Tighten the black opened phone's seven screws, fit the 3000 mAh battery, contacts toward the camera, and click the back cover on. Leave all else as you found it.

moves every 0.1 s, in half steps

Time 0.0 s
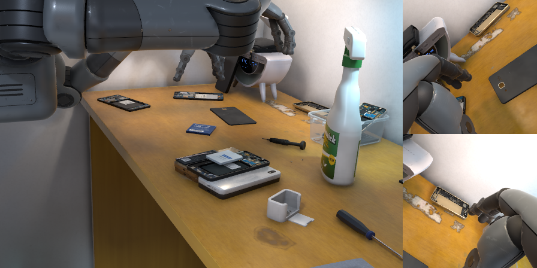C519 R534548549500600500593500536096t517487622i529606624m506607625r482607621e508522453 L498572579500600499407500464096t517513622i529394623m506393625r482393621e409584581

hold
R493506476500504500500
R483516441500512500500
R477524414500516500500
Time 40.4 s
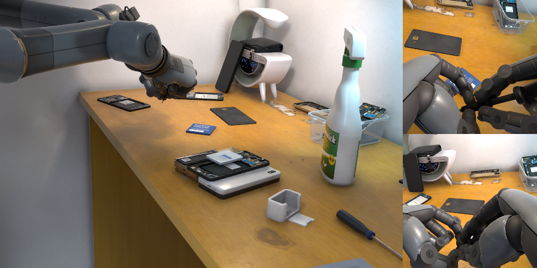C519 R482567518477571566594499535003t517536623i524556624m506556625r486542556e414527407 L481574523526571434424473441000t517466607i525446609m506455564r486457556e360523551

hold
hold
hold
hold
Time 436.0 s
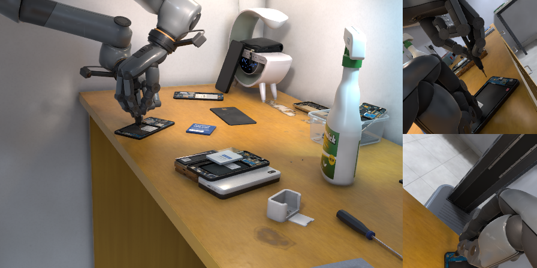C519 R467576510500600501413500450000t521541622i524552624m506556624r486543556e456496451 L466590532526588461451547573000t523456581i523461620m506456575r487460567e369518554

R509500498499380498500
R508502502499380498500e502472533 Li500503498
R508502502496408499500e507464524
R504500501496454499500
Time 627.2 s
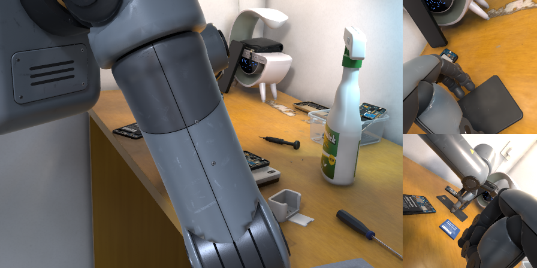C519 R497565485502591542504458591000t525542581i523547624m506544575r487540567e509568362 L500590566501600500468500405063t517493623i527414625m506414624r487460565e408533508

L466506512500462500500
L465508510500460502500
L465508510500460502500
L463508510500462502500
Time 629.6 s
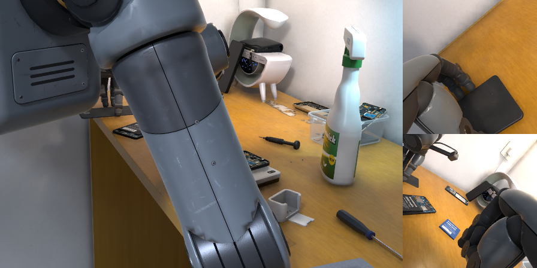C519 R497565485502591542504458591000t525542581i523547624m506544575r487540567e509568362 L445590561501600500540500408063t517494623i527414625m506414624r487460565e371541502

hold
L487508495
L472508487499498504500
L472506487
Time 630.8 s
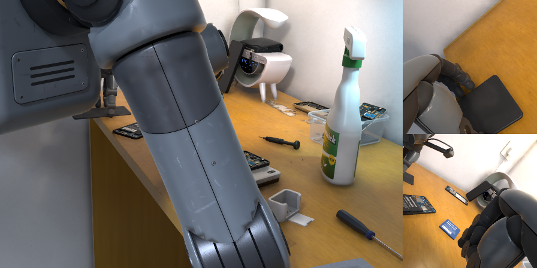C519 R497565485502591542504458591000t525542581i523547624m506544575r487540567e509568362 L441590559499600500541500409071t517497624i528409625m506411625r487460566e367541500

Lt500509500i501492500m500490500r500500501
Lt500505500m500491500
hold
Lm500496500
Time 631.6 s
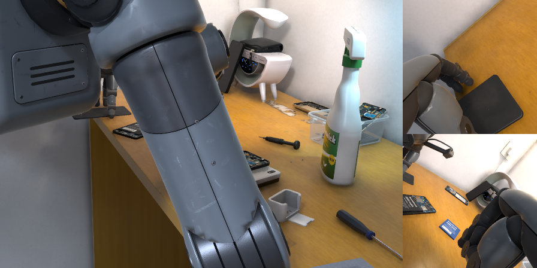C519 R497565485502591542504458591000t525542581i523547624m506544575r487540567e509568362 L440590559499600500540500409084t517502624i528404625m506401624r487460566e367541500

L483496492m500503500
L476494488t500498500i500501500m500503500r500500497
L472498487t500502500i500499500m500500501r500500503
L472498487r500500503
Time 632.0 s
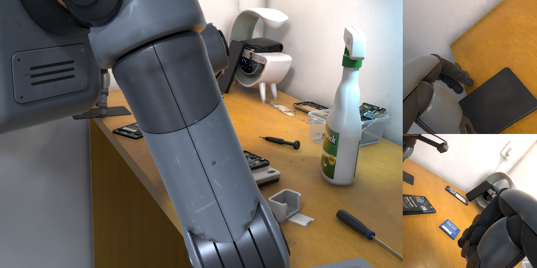C519 R497565485502591542504458591000t525542581i523547624m506544575r487540567e509568362 L435589557499600500540500409082t517502624i528404625m506403625r487460565e362540499

L473500485498500500500m500499500
L472500487t500501500
L476500488
L483500492
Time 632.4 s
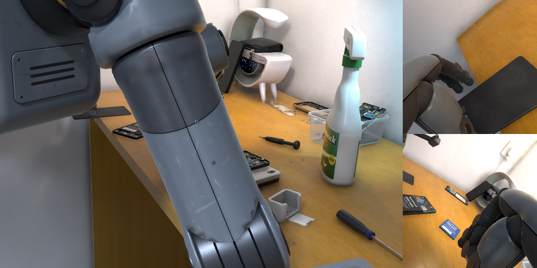C519 R497565485502591542504458591000t525542581i523547624m506544575r487540567e509568362 L430589554500600499540500409084t517504624i528403625m506403625r487460566e357538496

L495500497
hold
hold
L500504500
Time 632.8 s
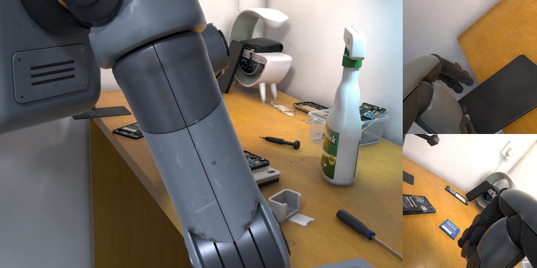C519 R497565485502591542504458591000t525542581i523547624m506544575r487540567e509568362 L430589554499600499540500409084t517504624i528403625m506403625r487460566e356538496

L500508500502500499500
L500508500
L500508500
L500506500
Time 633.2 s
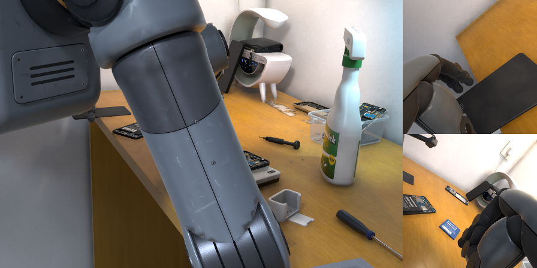C519 R497565485502591542504458591000t525542581i523547624m506544575r487540567e509568362 L430591554500600500540500409084t517504624i528403625m506403625r487460566e356539495

L500506500
hold
Lt500496500i500504500m500505500
hold
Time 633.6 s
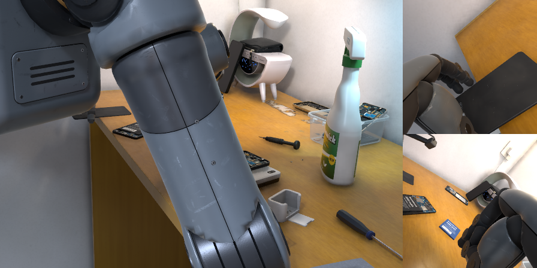C519 R497565485502591542504458591000t525542581i523547624m506544575r487540567e509568362 L430592554500600500541500409082t517503624i528404625m506404625r487460566e356539495

Lt500496500i500504500m500505500
Lt500496500i500503500m500504500
Lt500499500i500499500m500501500
Lt500495500i500502500m500503500r500500499
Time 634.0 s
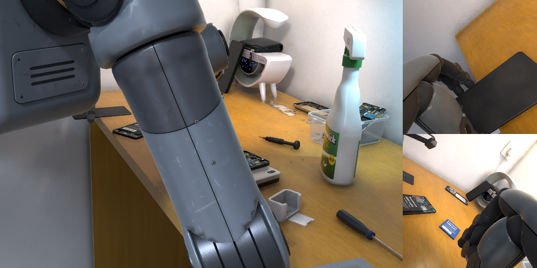C519 R497565485502591542504458591000t525542581i523547624m506544575r487540567e509568362 L430592554500600500540500409073t517498624i528408625m506409625r487460566e356539495

Lt500491500i500504500m500505500r500500497
Lt500490500i500505500
Lt500490500i500505500m500507499r500500497
Li500505500r500500497
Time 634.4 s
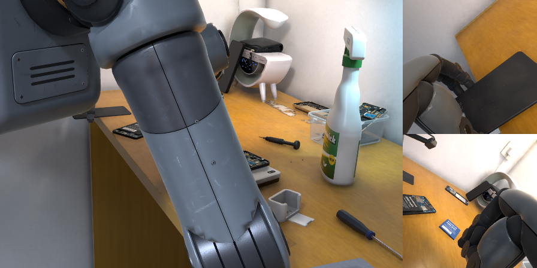C519 R497565485502591542504458591000t525542581i523547624m506544575r487540567e509568362 L430592554500600500540500409069t517496624i528410625m506410625r487460563e356539495

Li500505500
Lt501489500r500500497
hold
Lm500506500r500499497
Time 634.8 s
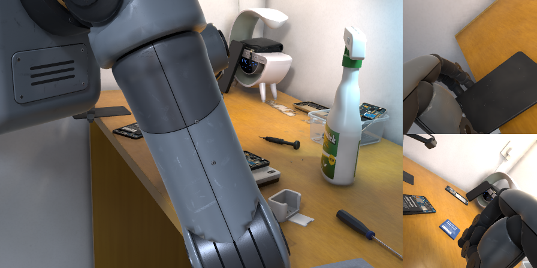C519 R497565485502591542504458591000t525542581i523547624m506544575r487540567e509568362 L430592554500600500540500409069t517496624i528410625m506411624r487459560e356539495

hold
hold
L500496498r500499498
L500492498
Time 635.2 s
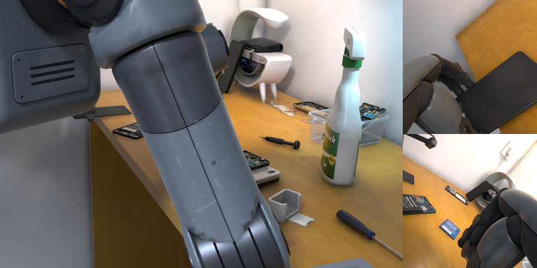C519 R497565485502591542504458591000t525542581i523547624m506544575r487540567e509568362 L430591554500600500540500409069t517496624i528410625m506410624r487458557e356539495

L500484500
L501478502
L511474505e509490513
L524476510
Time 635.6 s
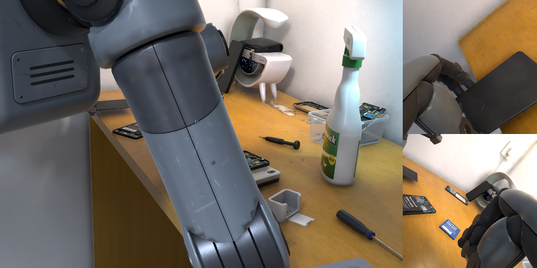C519 R497565485502591542504458591000t525542581i523547624m506544575r487540567e509568362 L431587554500600500540500409069t517496624i528410625m506410624r486458556e356538496

L538482515
L547488519
L550490522
L547492519
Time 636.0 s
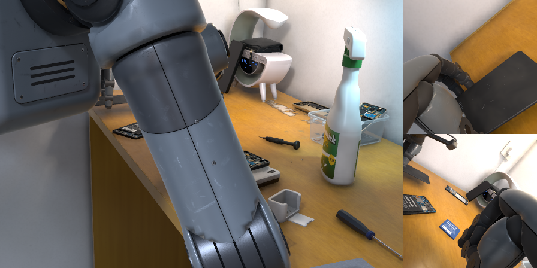C519 R497565485502591542504458591000t525542581i523547624m506544575r487540567e509568362 L441584559500600500540500409069t517496624i528410625m506410624r486458556e366539501

L530494511
hold
hold
hold
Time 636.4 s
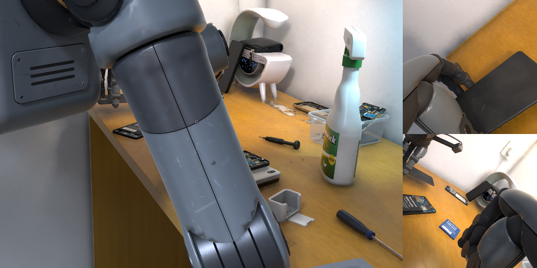C519 R497565485502591542504458591000t525542581i523547624m506544575r487540567e509568362 L444584560500600500540500409069t517496624i528410625m506410624r486458556e370540502

hold
L507494496500520500500
L516490492500542500500
L519486490500550500500e467474502
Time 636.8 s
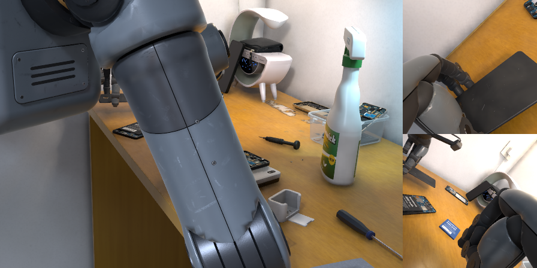C519 R497565485502591542504458591000t525542581i523547624m506544575r487540567e509568362 L446582559500600500522500402069t517496624i528410625m506410624r486458556e367538502

L521486491500550500500e468472503
L521486491500550500500
L521488489500550500500
L521490489500550498500
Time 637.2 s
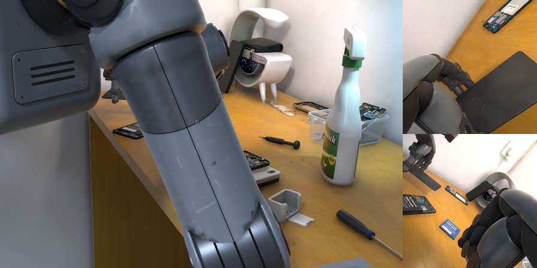C519 R497565485502591542504458591000t525542581i523547624m506544575r487540567e509568362 L451579556500600500485500401069t517496624i528410625m506410624r486458556e361533502

L521492489499550498500
L521492491498550500500
L523494491500550500500
L523496489500550500500
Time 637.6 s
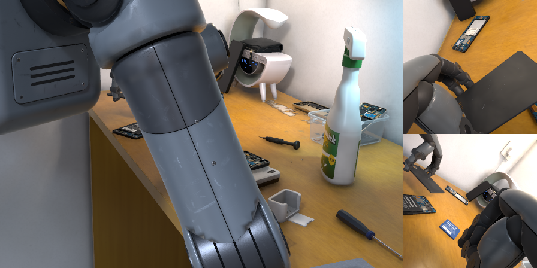C519 R497565485502591542504458591000t525542581i523547624m506544575r487540567e509568362 L455578554500600500449500414069t517496624i528410625m506410624r486458556e357529502

L523498489500548500500e494476507
L523498489500548500500
L523498489500550500500
L524500487499550498500
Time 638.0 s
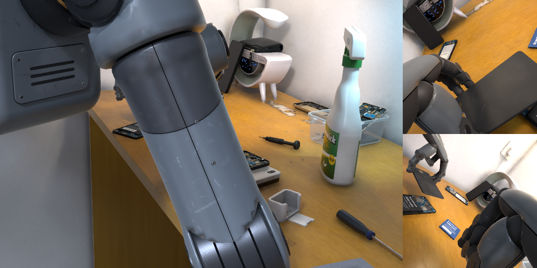C519 R497565485502591542504458591000t525542581i523547624m506544575r487540567e509568362 L461578552500600500422500438069t517496624i528410625m506410624r486458556e357524504

L524500487498550500500
L523500489500550500500
L525500490500550500500
L523502489500550500500
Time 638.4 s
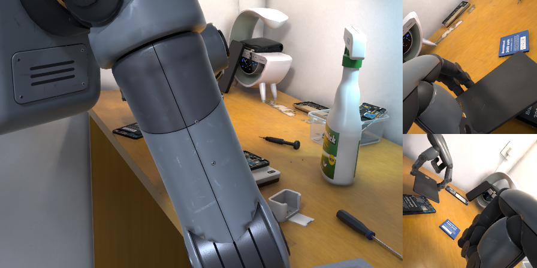C519 R497565485502591542504458591000t525542581i523547624m506544575r487540567e509568362 L466578549500600500404500470069t517496624i528410625m506410624r486458556e360521507

L523500489500550500500
L524502487500550500500
L524502487500550500500
L523504489500552500500
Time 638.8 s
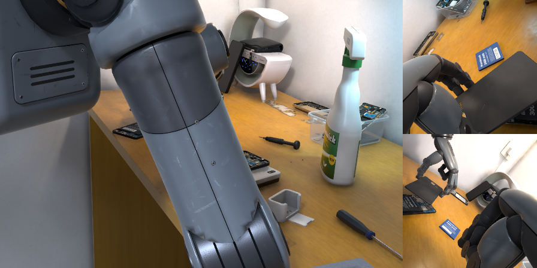C519 R497565485502591542504458591000t525542581i523547624m506544575r487540567e509568362 L471579547500600500400501507069t517496624i528410625m506410624r486458556e367522509

L523504489500552500500
L523506489500550500500
L523506489500550500500
L523506489500550500500
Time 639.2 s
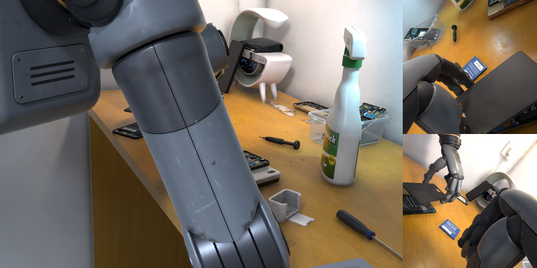C519 R497565485502591542504458591000t525542581i523547624m506544575r487540567e509568362 L476580544501600499410501544069t517496624i528410625m506410624r486458556e378524512

L521506491500546500500
L514504493500530500500
hold
hold
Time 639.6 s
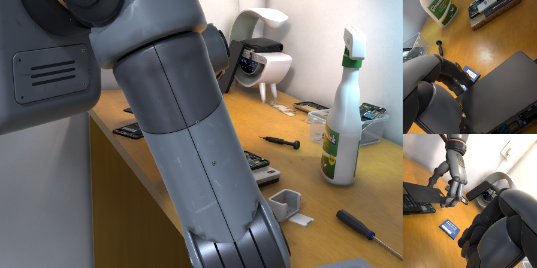C519 R497565485502591542504458591000t525542581i523547624m506544575r487540567e509568362 L478581543501600499419501559069t517496624i528410625m506410624r486458556e387525513

hold
hold
L492508492
L484514482500498500500
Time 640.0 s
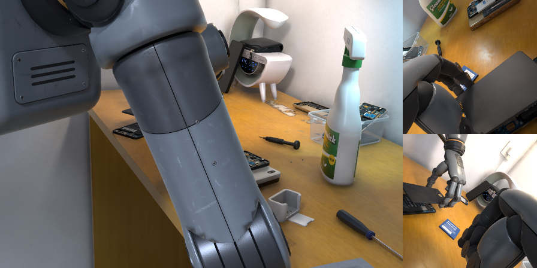C519 R497566485502591542504458591000t525542581i523547624m506544575r487540567e509568362 L477582542501600499419501559069t517496624i528410625m506410624r486458556e386525513

L479516476
L479514476500498500500
L484516480e476498496
L489516485
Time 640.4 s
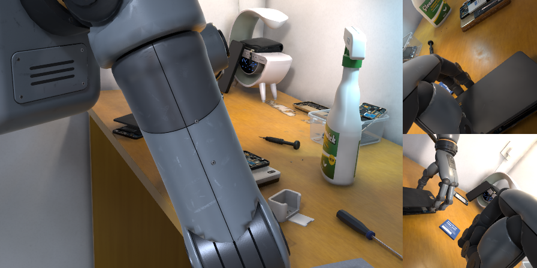C519 R497565485502591542504458591000t525542581i523547624m506544575r487540567e509568362 L473585538501600499418501558069t517496624i528410625m506410624r486458556e380526511

L494516492
L497516497
L500510500
hold
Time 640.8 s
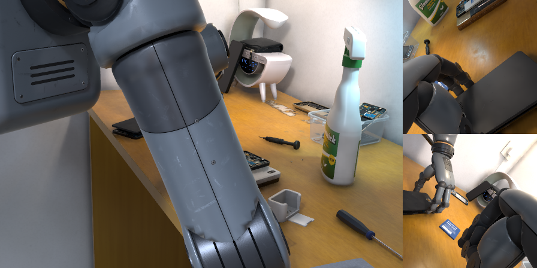C519 R497565485502591542504458591000t525542581i523547624m506544575r487540567e509568362 L473588537501600499418501558069t517496624i528410625m506410624r486458556e379527511

hold
hold
L500500500
L500502500
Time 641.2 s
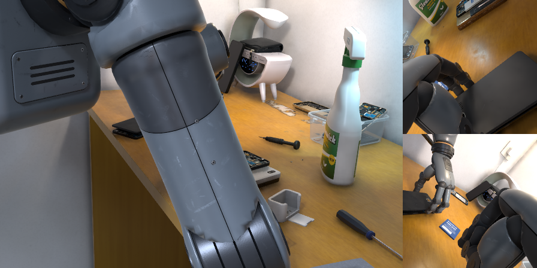C519 R497565485502591542504458591000t525542581i523547624m506544575r487540567e509568362 L473588537501600499418501558069t517496624i528410625m506410624r486458556e379527511

L500506498
L500506498
L500506500
L500504500
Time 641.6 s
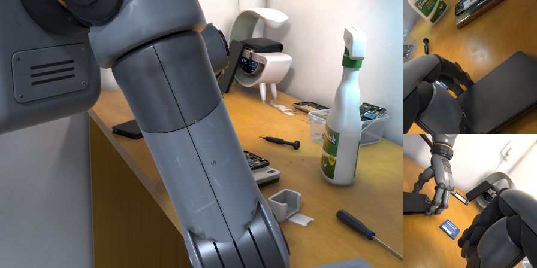C519 R497565485502591542504458591000t525542581i523547624m506544575r487540567e509568362 L473589537501600499418501558069t517496624i528410625m506410624r486458556e379527511

L500504498
L500504500
L500504500
L500500500
